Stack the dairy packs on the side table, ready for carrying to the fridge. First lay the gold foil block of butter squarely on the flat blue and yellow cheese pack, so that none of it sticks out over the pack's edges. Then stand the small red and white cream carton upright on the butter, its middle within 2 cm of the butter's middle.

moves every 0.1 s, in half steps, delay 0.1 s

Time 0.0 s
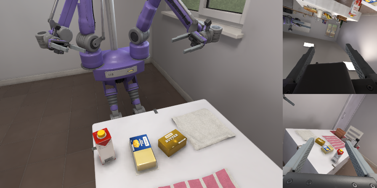C534 R426560423583507445450466420080e421490512 L540564439415507448551537422080e525502516

hold
L499508488498500498500
L494518468495500494500
L491528453490502487500
L490534445484504480500
L492534447479506472500
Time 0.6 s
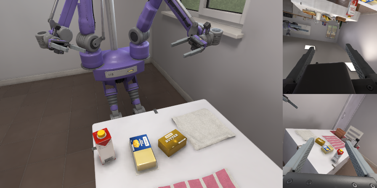C534 R426560423583507445450466420080e421490512 L539569432415510448552529420080e526504513

L493528455479508470500
L494524464479508470500
L494522468477508470500
L495520470477510470500
L495520470477510470500
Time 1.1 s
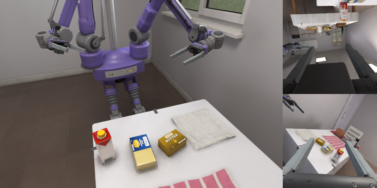C534 R426560423583507445450466420080e421490512 L537576421415522452549497413080e527507508

L495520470477512470500
L495520470477512470500
L497520472479514472500
L497520472479514472500
L497520472477514472500
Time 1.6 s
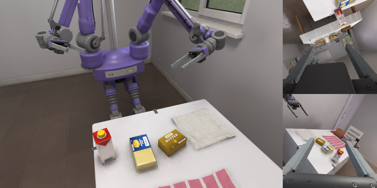C534 R426560423583507445450466420080e421490512 L536581413417535456533467412080e526509505

L495518472477516472500
L495518472477516474500
L495520472479518474500
L497520472479518474500
L497518474479518474500
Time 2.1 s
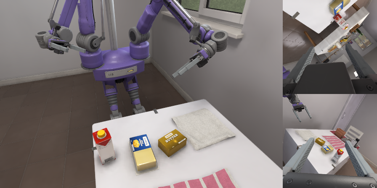C534 R426560423583507445450466420080e421490512 L535587406421546460508443418080e526511501

L495518474479520474500
L497518474479520474500
L497518474479520474500
L497518474479522476500
L497518474479522476500
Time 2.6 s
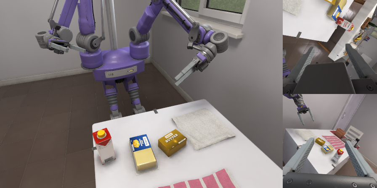C534 R426560423583507445450466420080e421490512 L534591399426557464479430432080e525513497

L497518474479522476500
L497518474479522476500
L497518474479524478500
L497518474479524478500
L497516474481524478500
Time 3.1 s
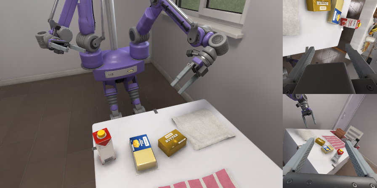C534 R426560423583507445450466420080e421490512 L533596392431565468451426454080e524517493

L497516476481524478500
L497518476481526478500
L497516476481526478500
L497516476481526478500
L497516476481526478500
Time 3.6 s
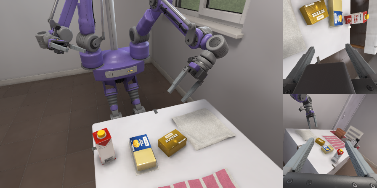C534 R426560423583507445450466420080e421490512 L532601385438573472428433482080e523520488

L499516476482528480500
L497518476484528480500
L497518476484528480500
L497516476484528480500
L497516476484528480500
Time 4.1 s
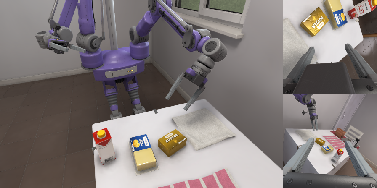C534 R426560423583507445450466420080e421490512 L532605379446580475416447512080e522524484

L497516476484528480500
L499516476484530480500
L497516476486530481500
L497516476486530481500
L497516476486530481500
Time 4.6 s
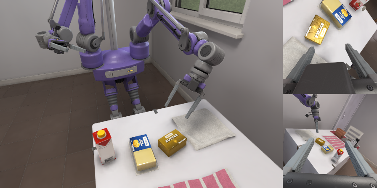C534 R426560423583507445450466420080e421490512 L531610372454586477416466542080e520529480

L498516478486530481500
L498516480488526481500
L498514480488522485500
L498508486493516491500
hold
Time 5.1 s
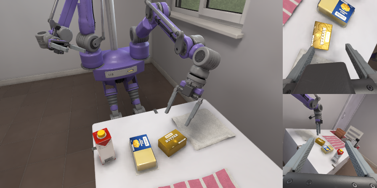C534 R426560423583507445450466420080e421490512 L530614367462589477425485565080e519533476

hold
L500504498
L496516486498504498500
L493528475495508494500
L492536469493516491500
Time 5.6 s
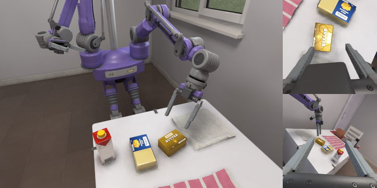C534 R426560423583507445450466420080e421490512 L530616364463590477427487568080e519536475

L490540467490524487500
L491542471490526485500
L489544477492522487500
L488550481495512493500
L486556485498504498497
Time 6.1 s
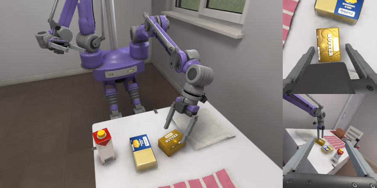C534 R426560423583507445450466420080e421490512 L527627357468592477441500581080e517547469

L489550489
L491538493500500500497
L494520497
L498506500
hold
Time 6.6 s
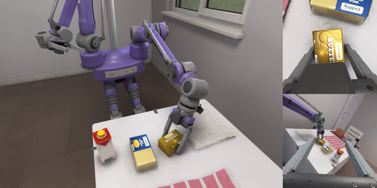C534 R426560423583507445450466420080e421490512 L525637355468592477442501581074e516555466

L502500500500498500497
L500500500
L500500500500500500497
hold
L500500500500500500497
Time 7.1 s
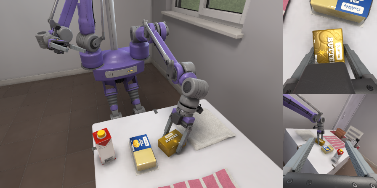C534 R426560423583507445450466420080e421490512 L525637355469592477441501581068e516555466

hold
L500500500500500500497
hold
L500500500500500500497
hold
L500500500500500500497
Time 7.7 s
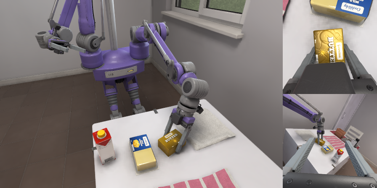C534 R426560423583507445450466420080e421490512 L525637355468592477441500581063e516555466

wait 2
L500486500
L498470500
L494456499500492500500
L492448497500482500500
L487452495498474500500
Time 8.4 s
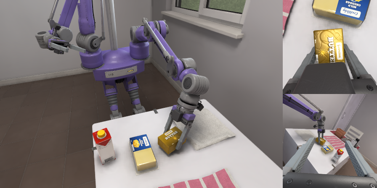C534 R426560423583507445450466420080e421490512 L524632355469592476440500580063e516552467

L485462494498468500500
L479470490500464500500
L475474489500462500500
L475478489500462500500
L473482489500462500500
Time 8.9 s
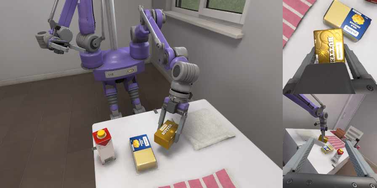C534 R426560423583507445450466420080e421490512 L520622352477592468419501558063e511539471

L471486489500462500500
L469488489500462500500
L469490489500462500500
L467492490500462500500
L469494489500462500500
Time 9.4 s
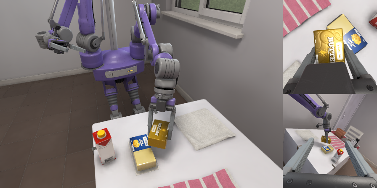C534 R426560423583507445450466420080e421490512 L512619349490592462404501526063e504533472

L469496489500462502500
L467498490500462502500
L469500489500464500500
L469502491500466500500
L469506491500470500500
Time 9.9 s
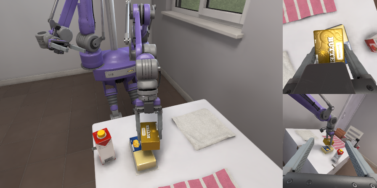C534 R426560423583507445450466420080e421490512 L503619346503592461400500492063e497534471

L471516493500478500500
L475524493500488500500
L488516497500494500500
hold
hold
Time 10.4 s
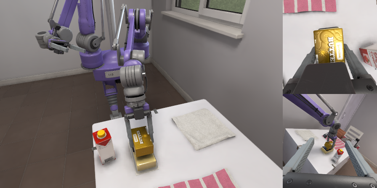C534 R426560423583507445450466420080e421490512 L497623345510592462403500474063e493539469

hold
L500508498
L502516496498498502500
L504516498
L502514500500500500500
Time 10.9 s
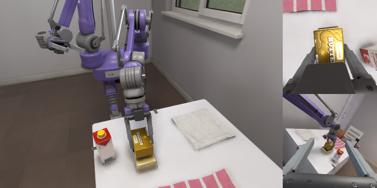C534 R426560423583507445450466420080e421490512 L497625344510592462404500473063e493539468

L500510500
L500510500500500500517
hold
hold
hold
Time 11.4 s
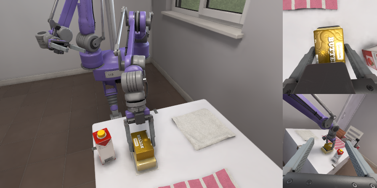C534 R426560423583507445450466420080e421490512 L497628344510592462404499473080e493541468

hold
hold
L497482506
L493462513
L486440520
L479426525500498500500
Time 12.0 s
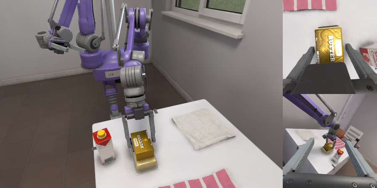C534 R426560423583507445450466420080e421490512 L497624345510592462404499473080e493538469

L465420526498492498500
L451424526498488498500
L436430521498486498500
L429438514498484498500
L420450507498484498500
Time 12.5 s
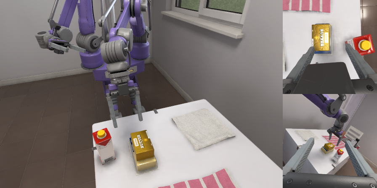C534 R426560423583507445450466420080e421490512 L484602352514591461406500465080e488525477

L414460502498484498500
L411478494498486498500
L416496485498488498500
L441520480498490498500
L472536481
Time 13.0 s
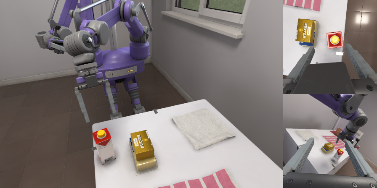C534 R426560423583507445450466420080e421490512 L461596351521590462412501453080e477529475

L492528487
hold
hold
hold
L504518496
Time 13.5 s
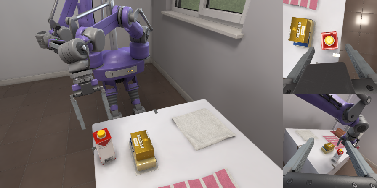C534 R426560423583507445450466420080e421490512 L459600349522590462413501452080e475535472

L507536489498498502500
L508552483
L510560481500498500497
L510560481
L510556483500500500500
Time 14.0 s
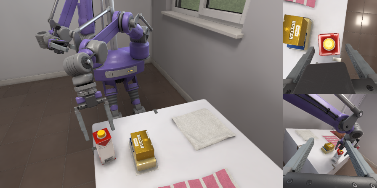C534 R426560423583507445450466420080e421490512 L461610346522590462413500450080e475541469

L509546487500500500497
L507532489
L503516494500500500497
hold
L500500500500502500497
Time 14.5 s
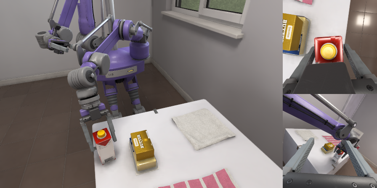C534 R426560423583507445450466420080e421490512 L463621342522590462413500450071e475550466

hold
L500500500500500500497
hold
L498500500500500500497
hold
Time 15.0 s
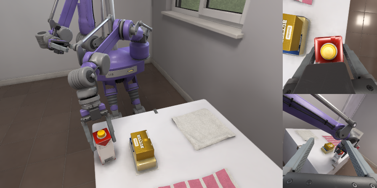C534 R426560423583507445450466420080e421490512 L463621342522590462413500451062e475549466

L500500500500500500497
hold
L500500500500500500497
hold
L500500500500500500497
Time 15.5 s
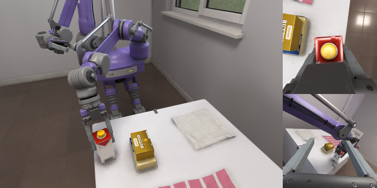C534 R426560423583507445450466420080e421490512 L463621342522590462413500451056e475549466

hold
L500500500500500500497
hold
hold
L498500500500500500497
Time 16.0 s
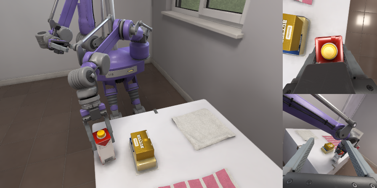C534 R426560423583507445450466420080e421490512 L463621342522590462413500451054e475549466

hold
hold
L500488500
L500474500
L504456500
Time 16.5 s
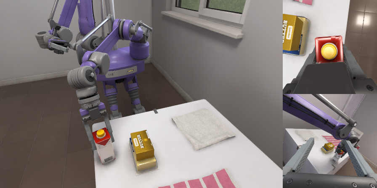C534 R426560423583507445450466420080e421490512 L463620342522590462413500451054e475549466

L510440501500502502500
L525428503500508500500
L541424503498514500500
L557428504498516500500
L573434504500516500500
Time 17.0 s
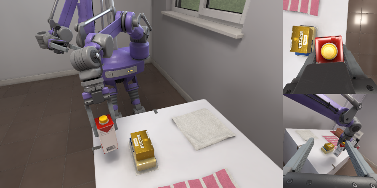C534 R426560423583507445450466420080e421490512 L469603343518590460410499457054e478541469

L581448505500516500500
L585460504500516500500
L581478505500514500500
L573492504500510500500
L551510502
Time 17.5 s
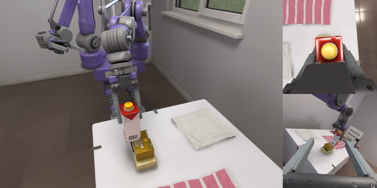C534 R426560423583507445450466420080e421490512 L491592344512590458405499470054e489530474

L530522501500502498500
L510518501
hold
L500498502
hold
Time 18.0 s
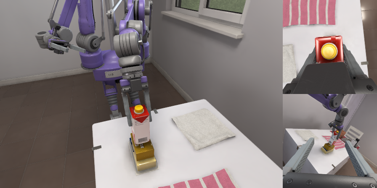C534 R426560423583507445450466420080e421490512 L496596344512590458404500472054e492529474

hold
L502506502500502502500
L504514502
L504516502
L500514502
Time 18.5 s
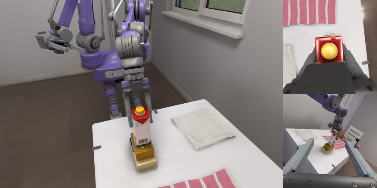C534 R426560423583507445450466420080e421490512 L497598344511590458404499472054e493529474

L498510500
L500508500500500500526
L500504500
hold
hold
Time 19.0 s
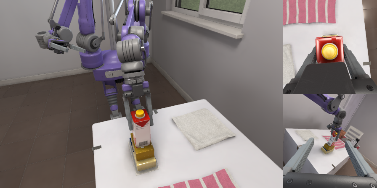C534 R426560423583507445450466420080e421490512 L497601344511590458404499472065e493529474

hold
hold
hold
hold
L499480508
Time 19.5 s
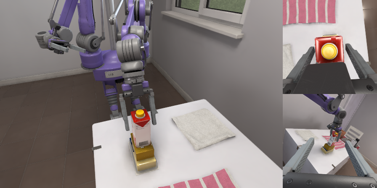C534 R426560423583507445450466420080e421490512 L497600344511590458404499472080e493529474

L496456517
L491430529
L489416542
L485420560
L480436575
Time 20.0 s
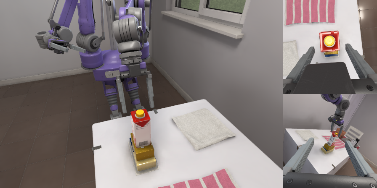C534 R426560423583507445450466420080e421490512 L495585352511590458404499472080e493521480

L480460575
L483478564
L490492537
hold
hold
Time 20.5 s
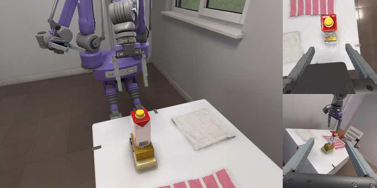C534 R426560423583507445450466420080e421490512 L491577367511590458404499472080e493506496

hold
hold
hold
L500500500
hold
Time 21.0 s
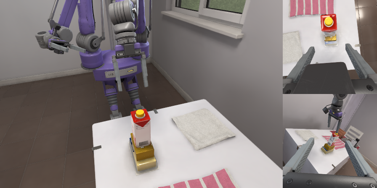C534 R426560423583507445450466420080e421490512 L491577367511590458404499472080e492506496

hold
hold
hold
hold
hold
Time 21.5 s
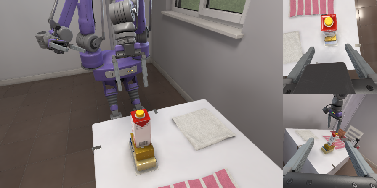C534 R426560423583507445450466420080e421490512 L491577367511590458404499472080e492506496

done
